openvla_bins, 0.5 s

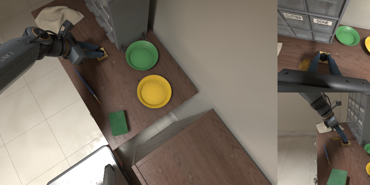R -185 -184 740, 47 -14 87, 59 79 -19, 33. Camera 715, 0 -25 -97

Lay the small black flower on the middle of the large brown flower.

130 129 135 128 128 128 96
